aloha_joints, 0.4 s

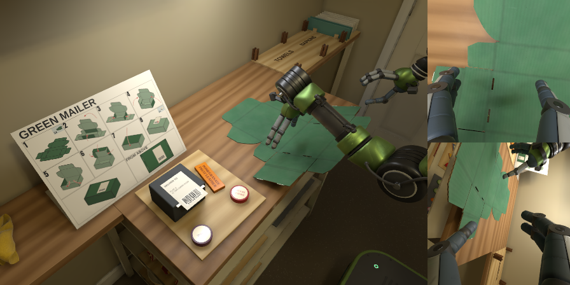R joints 15 -8 131 17 -108 -45, 499 -198 167, 71 53 -47, 36 30 88, 76, tips 0 -47 145, 12 46 147, -12 46 147. L joints -7 26 82 36 -96 104, 639 101 81, 10 5 -99, 3 -100 -5, 126, tips 0 74 145, 12 -74 147, -12 -74 147. Torso joints 662. Base. Camera 317 808 720, 49 -54 -68, -74 -68 1
[-0.116, 0.459, 1.435, 0.629, -1.668, 1.814, 1.00, 0.000, 0.074, 0.145, 0.012, -0.074, 0.147, -0.012, -0.074, 0.147, 0.256, -0.134, 2.288, 0.302, -1.878, -0.785, 0.60, 0.000, -0.047, 0.145, 0.012, 0.046, 0.147, -0.012, 0.046, 0.147, 0.662, 0.000, 0.000, 0.000]

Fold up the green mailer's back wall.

[-0.357, 0.082, 1.845, 0.473, -1.279, 1.751, 1.00, 0.000, 0.075, 0.145, 0.012, -0.074, 0.147, -0.012, -0.074, 0.147, 0.465, 0.227, 1.669, 0.562, -1.680, -1.378, 0.61, 0.000, -0.047, 0.145, 0.012, 0.047, 0.147, -0.012, 0.047, 0.147, 0.662, 0.000, 0.000, 0.000]
